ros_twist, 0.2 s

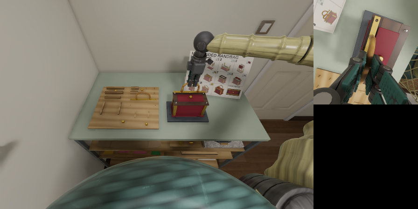R 645 -313 232, -1 1 -100, -99 17 1, 11. Base. Head -10 51. Camera 125 -14 727, 62 -11 -78, -17 -99 0

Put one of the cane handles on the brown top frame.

twist: {linear: {x: 0.000, y: -0.005, z: -0.016}, angular: {x: 0.00, y: 0.00, z: 0.00}}
gripper: {position: 0.000}
cmd_vel: {linear: {x: 0.000, y: 0.000}, angular: {z: 0.00}}
head: {pan: 0.00, tilt: 0.00}
